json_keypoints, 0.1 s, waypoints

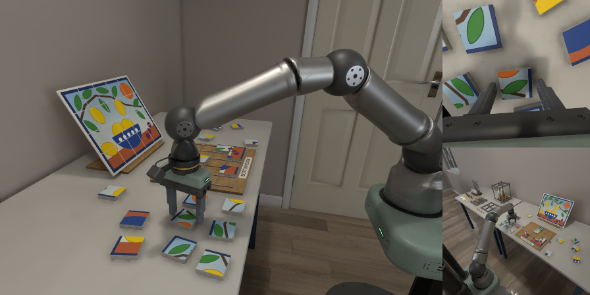R 639 291 23, 0 0 -100, 97 -24 0, 66. Base. Camera 445 789 415, 20 -90 -38, -97 -23 2
{"arm": {"points": [638.8, 290.4, 143.4, 597.1, 301.1, 23.4, 680.5, 280.2, 23.4]}, "base": [0.0, 0.0, 0.000]}

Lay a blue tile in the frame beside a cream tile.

{"arm": {"points": [638.9, 291.0, 139.3, 597.0, 301.1, 19.4, 680.6, 281.0, 19.3]}, "base": [-0.5, 0.0, 0.000]}
